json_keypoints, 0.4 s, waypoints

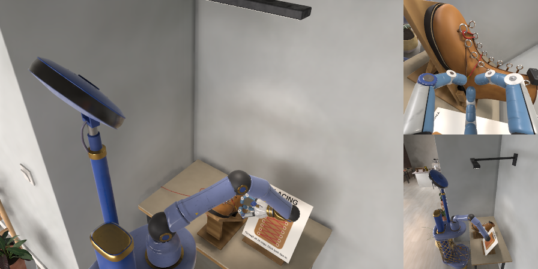R 471 -109 1000, -8 92 -37, 98 14 13, 18, tips 0 -17 132, 15 8 133, -15 9 133. Base. Camera -517 -618 2174, 65 50 -57, 62 -79 2
{"arm": {"points": [480.7, -220.1, 1044.6, 452.0, -111.9, 997.3, 489.2, -106.5, 1002.2], "thumb": [0.0, -16.7, 132.1], "index": [14.6, 8.4, 132.5], "middle": [-14.9, 8.8, 132.8]}, "base": [0.0, 0.0, 0.000]}

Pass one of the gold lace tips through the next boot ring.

{"arm": {"points": [485.8, -218.7, 1044.0, 463.8, -114.0, 986.6, 487.3, -101.6, 1011.9], "thumb": [0.0, -16.8, 132.2], "index": [14.8, 8.3, 132.8], "middle": [-15.5, 8.8, 132.6]}, "base": [-0.2, -0.1, 0.000]}
